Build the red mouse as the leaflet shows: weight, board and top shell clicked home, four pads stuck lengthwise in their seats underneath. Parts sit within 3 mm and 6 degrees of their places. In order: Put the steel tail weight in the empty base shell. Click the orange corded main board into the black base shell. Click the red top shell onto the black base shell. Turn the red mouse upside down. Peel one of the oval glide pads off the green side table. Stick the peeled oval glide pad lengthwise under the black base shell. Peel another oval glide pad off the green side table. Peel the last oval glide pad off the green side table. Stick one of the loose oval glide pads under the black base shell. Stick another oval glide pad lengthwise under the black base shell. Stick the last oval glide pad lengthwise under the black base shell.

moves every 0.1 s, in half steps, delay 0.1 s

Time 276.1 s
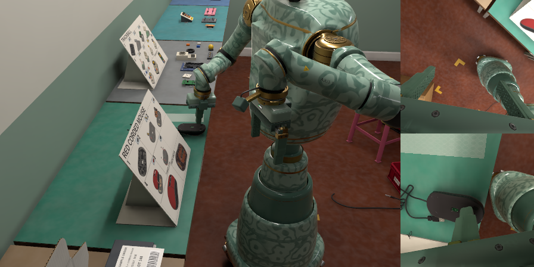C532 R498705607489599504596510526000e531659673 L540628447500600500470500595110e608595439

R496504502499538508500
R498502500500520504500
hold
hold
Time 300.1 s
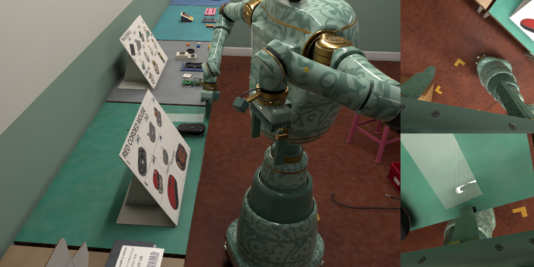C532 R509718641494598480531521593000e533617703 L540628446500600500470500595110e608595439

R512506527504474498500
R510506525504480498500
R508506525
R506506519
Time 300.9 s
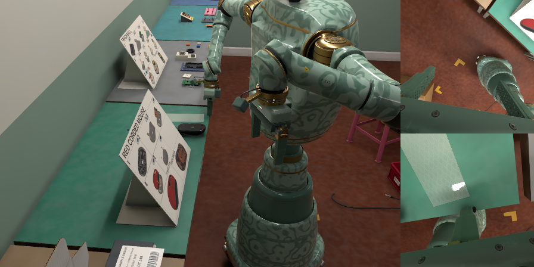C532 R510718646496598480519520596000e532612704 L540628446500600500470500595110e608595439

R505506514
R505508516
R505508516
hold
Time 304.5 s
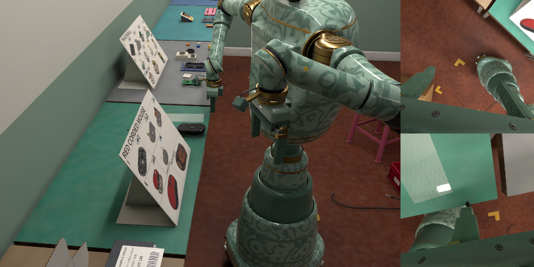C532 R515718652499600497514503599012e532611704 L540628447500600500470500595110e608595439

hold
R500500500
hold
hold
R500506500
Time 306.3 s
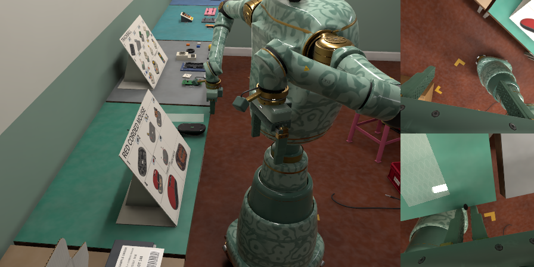C532 R514719653500600500513500599013e533615704 L540627447500600500470500595110e608595439

R496500500500500502497
hold
hold
hold
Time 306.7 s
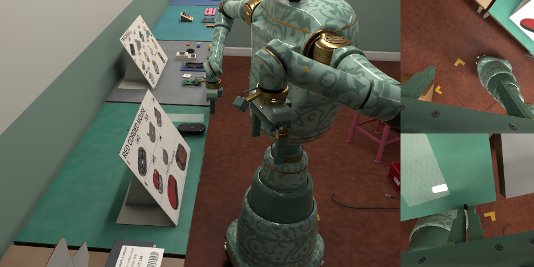C532 R514719653500600500513500599006e533615704 L540627447500600500470500595110e608595439

R498500500
R502498500
R502496498
R502494498
R500490500
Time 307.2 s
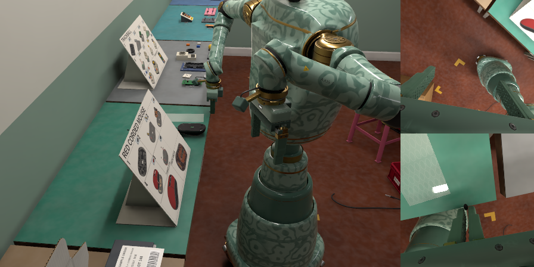C532 R514719653500600500513500599007e533615704 L540628447500600500470500595110e608595439

R500488500
hold
hold
hold
R502480500
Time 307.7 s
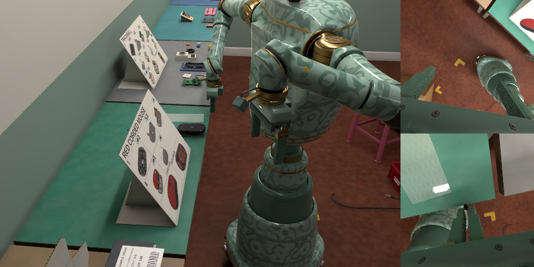C532 R514717653500600500513500599007e532613704 L540628447500600500470500595110e608595439

R500460498
R493442487500498498500
R482434472
R468454451502498496500
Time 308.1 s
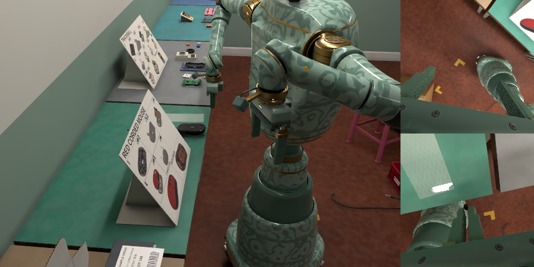C532 R514711653500600500513500599007e530606704 L540628447500600500470500595110e608595439

R454482432
R448498421502500496500
R447500417
R447500415500498498500
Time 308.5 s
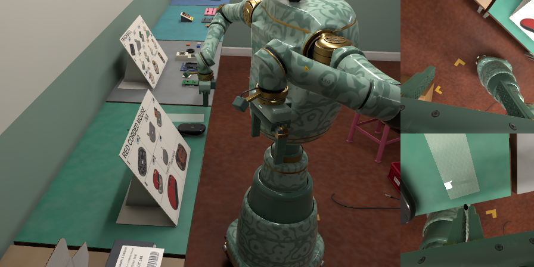C532 R505703638503600501512499599007e530623701 L540627447500600500470500595110e608595439

R445500415500498498500
R447500417
R447500419500498498500
R449500419500498496500
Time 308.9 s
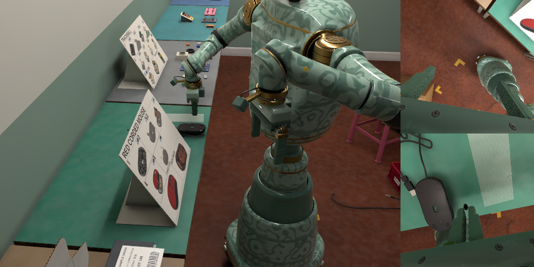C532 R493703619505600501510498600007e522643685 L540628447500600500470500595110e608595439

R452504424e457538416
R466516449e481530440
R484526475500500500500
R497518494
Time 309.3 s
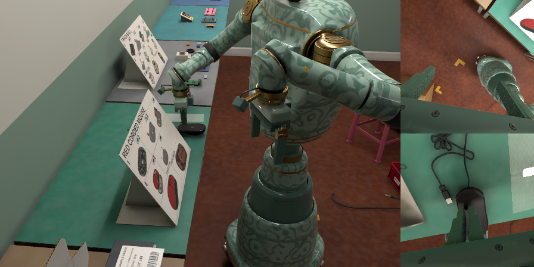C532 R483704604507600502508497600007e513651668 L540628447500600500470500595110e608595439

hold
R500500500
R500500500
hold
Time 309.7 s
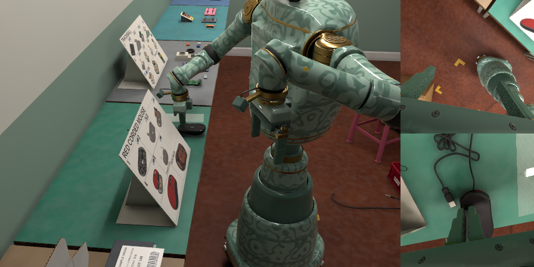C532 R483706602507600502508497600007e514653666 L540628447500600500470500595110e608595439

R502506502500504500500
R504512500502506500500
R504514500502504500500
R502510500
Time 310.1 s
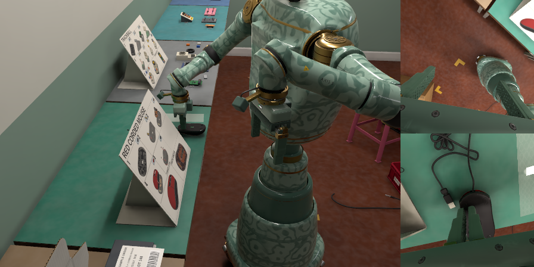C532 R483708602507600503511496599007e514653666 L540628447500600500470500595110e608595439

hold
R502502500
hold
hold
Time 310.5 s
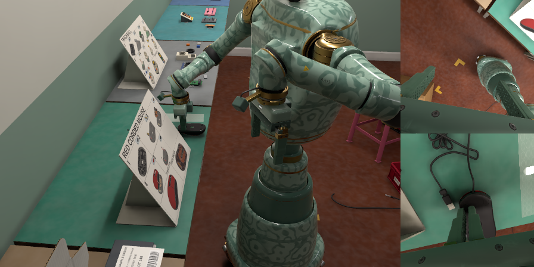C532 R483710603507600503511496599007e515654666 L540628447500600500470500595110e608595439

R500498500
hold
hold
R500500500500502500509
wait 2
R500498500
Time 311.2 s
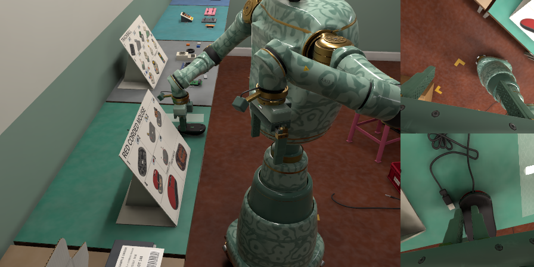C532 R483709602507600503512496599016e515654666 L540628447500600500470500595110e608595439

R500496500
R500486500
R500476500
R500482500
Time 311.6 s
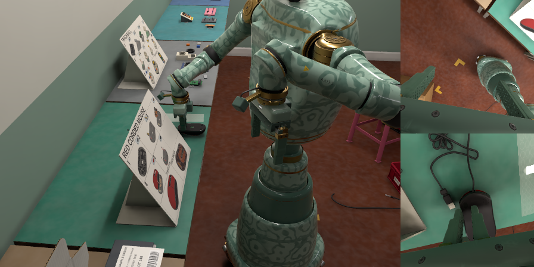C532 R483708602507600503512496599016e514653666 L540628447500600500470500595110e608595439

hold
hold
R502498500500512500524
R504498502502530502540
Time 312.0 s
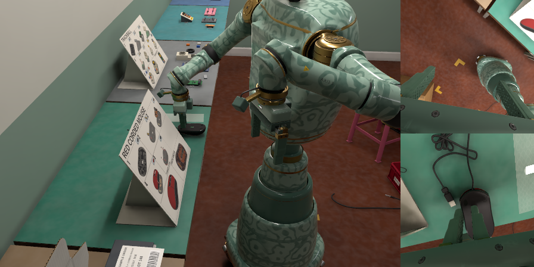C532 R483706602507600503512496599016e513652666 L540628447500600500470500595110e608595439

R508500503504550502540
R510500503504564502534e508504503
R510500503504574502500
R510500503506576502500
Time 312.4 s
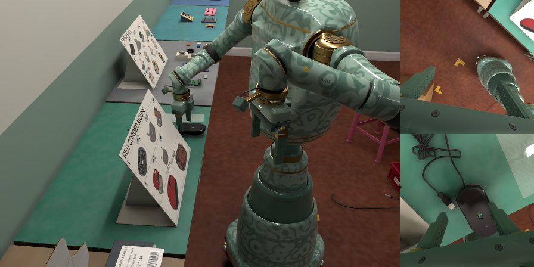C532 R484706603507600503545494589083e514652667 L540628447500600500470500595110e608595439

R512500505506576502500
R512500505506574502500
R514500505504568502500
R518500505504560502500e511504509
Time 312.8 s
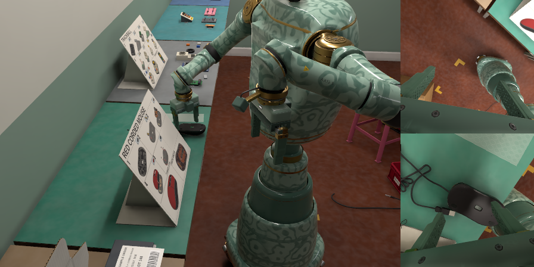C532 R487706604507600503586493550082e515652669 L540628447500600500470500595110e608595439

R521506508502536500500
R522512506
R514512505
R504510502
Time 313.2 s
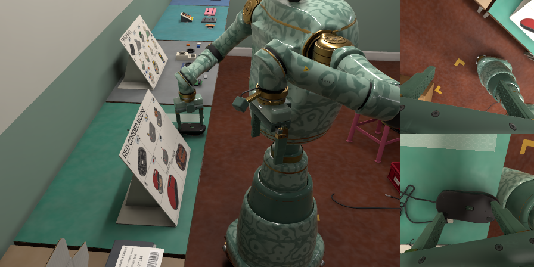C532 R491708605507600503597492523082e517653671 L540628447500600500470500595110e608595439

R500510500
R500510500
R502512500
R502516500
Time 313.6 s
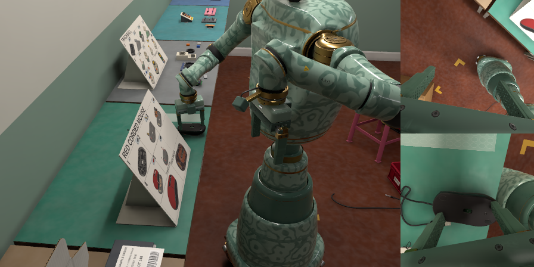C532 R491709605507600503597492523082e518653671 L540627447500600500470500595110e608595439

hold
R502516500500500500500
R502512500
R502506500
